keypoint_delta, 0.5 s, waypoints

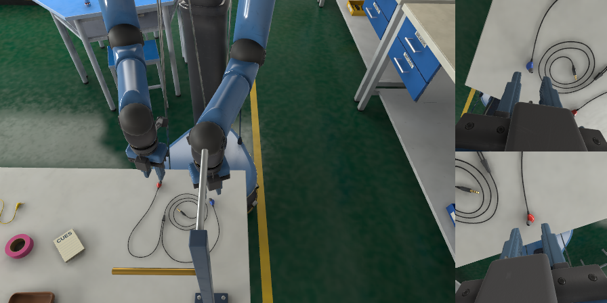R -201 715 469, 0 100 0, -98 0 21, 31. L -38 712 410, 0 100 0, -94 0 -33, 31. Base. Camera 786, 1 79 61, 100 -1 0

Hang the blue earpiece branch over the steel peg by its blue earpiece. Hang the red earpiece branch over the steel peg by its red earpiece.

R503556503500500504498500493 L501557502500500503501499500 B500500500
